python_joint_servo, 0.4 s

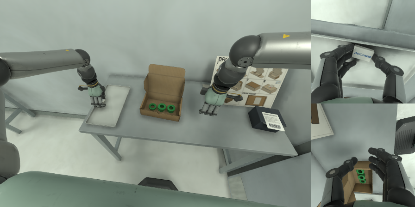R joints 119 39 -118 118 -70 7 -7, 504 -194 156, 14 -2 -99, -98 12 -14, 27, tips 0 -23 145, 23 22 146, 0 21 146, -23 21 147. L joints 100 48 -124 77 -66 12 -56, 582 413 21, -1 1 -100, 100 7 0, 46, tips 0 30 144, 23 -29 146, 0 -34 146, -23 -24 145. Torso joints 698. Base. Camera 131 10 618, 62 7 -78, 12 -99 0
right.servo_j([2.083, 0.679, -2.066, 2.059, -1.227, 0.127, -0.117])
right.gripper.move(0.027)
right.move_thumb(0.000, -0.023, 0.145)
right.move_index(0.023, 0.022, 0.146)
right.move_middle(0.000, 0.021, 0.146)
right.move_ring(-0.023, 0.021, 0.147)
left.servo_j([1.747, 0.830, -2.164, 1.341, -1.149, 0.210, -0.983])
left.gripper.move(0.046)
left.move_thumb(0.000, 0.030, 0.144)
left.move_index(0.023, -0.029, 0.146)
left.move_middle(0.000, -0.034, 0.146)
left.move_ring(-0.023, -0.024, 0.145)
torso.move(0.698)
base.move(0.000, 0.000, 0.000)

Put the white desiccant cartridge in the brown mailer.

right.servo_j([2.084, 0.680, -2.065, 2.061, -1.228, 0.127, -0.116])
right.move_index(0.023, 0.022, 0.147)
right.move_middle(0.000, 0.022, 0.146)
right.move_ring(-0.023, 0.022, 0.146)
left.servo_j([1.772, 0.839, -2.159, 1.356, -1.173, 0.213, -0.983])
left.gripper.move(0.031)
left.move_thumb(0.000, 0.012, 0.139)
left.move_index(0.023, -0.019, 0.144)
left.move_middle(0.000, -0.016, 0.143)
left.move_ring(-0.023, -0.020, 0.144)
